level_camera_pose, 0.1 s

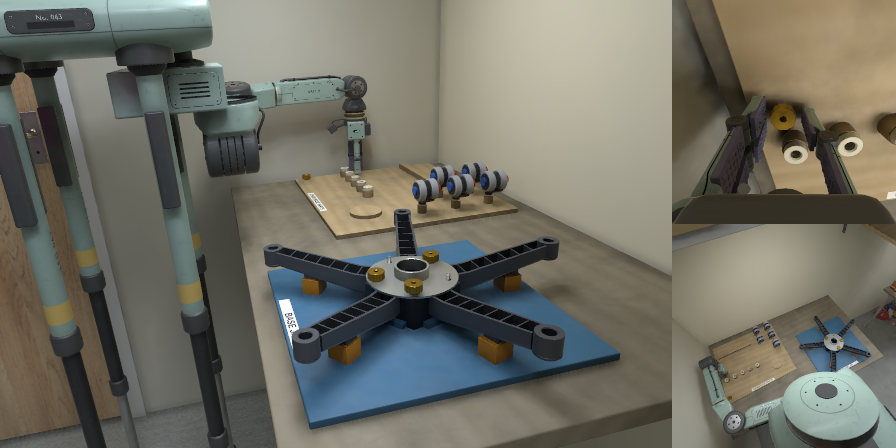R 44 382 1535, 0 100 0, 6 0 -100, 38. Base. Camera 419, -2 35 94, 100 6 0
R511595634500600500506500400038 B500500500

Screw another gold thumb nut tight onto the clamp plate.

R511596634500600500506500400038
